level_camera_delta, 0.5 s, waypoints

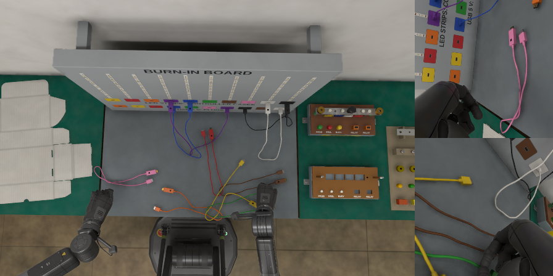R 235 1259 -69, 21 98 -5, 10 3 99, 0, tips 17 40 108, 19 52 108, 7 44 66, -10 40 59, -21 39 53. L -395 1165 -78, -46 82 34, -59 0 -81, 17, tips 17 -25 106, 17 -69 108, 6 -43 74, -10 -40 66, -22 -39 60. Base. Camera 1275, 1 99 13, 100 -1 0

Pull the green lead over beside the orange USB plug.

R455477559501464497501t502515490i502487492m500501497r499502497l500501499 L500500501500500500501t500500500i500500500m500500500r500500499l501500500 B501500500
